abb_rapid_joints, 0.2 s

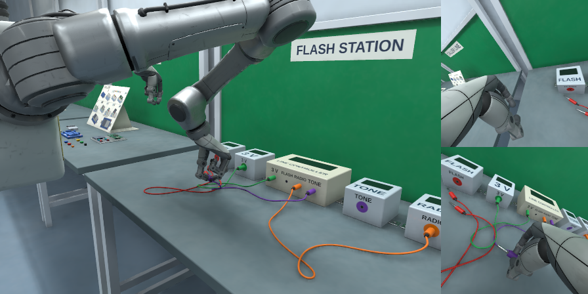R joints 100 45 -105 119 -115 68 -57, 497 -89 65, -16 12 -98, 92 -34 -19, 0, tips 18 42 121, 19 64 122, 7 49 67, -11 47 60. L joints 101 74 -83 123 -105 94 -70, 524 246 254, 3 -5 -100, -77 -64 1, 9, tips 17 -33 122, 18 -69 124, 7 -47 80, -11 -43 71. Torso joints 670. Base. Camera -14 -731 376, 63 73 -25, 76 -65 0
T_ROB_R: MoveAbsJ [100.2,45.3,-105.5,118.5,-114.7,68.0,-57.0], vmax, fine, tool0;
T_ROB_R: g_MoveTo 0.0;
T_ROB_R: Set_thumb [18.3,41.9,121.2];
T_ROB_R: Set_index [18.8,64.1,122.3];
T_ROB_R: Set_middle [6.9,49.0,67.5];
T_ROB_R: Set_ring [-10.9,46.9,60.1];
T_ROB_L: MoveAbsJ [101.1,74.2,-83.0,123.3,-105.1,93.7,-70.0], vmax, fine, tool0;
T_ROB_L: g_MoveTo 8.8;
T_ROB_L: Set_thumb [16.8,-33.1,121.9];
T_ROB_L: Set_index [18.3,-69.1,123.6];
T_ROB_L: Set_middle [7.1,-47.0,79.6];
T_ROB_L: Set_ring [-10.7,-43.3,71.3];
Set_torso [669.9];
Set_base [0.0,0.0,0.0];

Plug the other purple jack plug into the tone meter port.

T_ROB_R: MoveAbsJ [98.8,53.7,-107.9,116.3,-109.2,67.0,-55.7], vmax, fine, tool0;
T_ROB_R: Set_thumb [22.7,76.5,99.5];
T_ROB_R: Set_index [26.9,29.8,96.9];
T_ROB_R: Set_middle [6.9,48.6,67.7];
T_ROB_R: Set_ring [-10.9,46.3,60.2];
T_ROB_L: MoveAbsJ [101.1,74.2,-83.0,123.3,-105.1,93.8,-70.0], vmax, fine, tool0;
T_ROB_L: g_MoveTo 8.9;
T_ROB_L: Set_thumb [17.5,-33.4,122.0];
T_ROB_L: Set_index [18.3,-68.7,123.6];
T_ROB_L: Set_middle [7.1,-46.9,79.6];
T_ROB_L: Set_ring [-10.8,-43.3,71.4];
Set_base [0.0,-0.1,0.0];
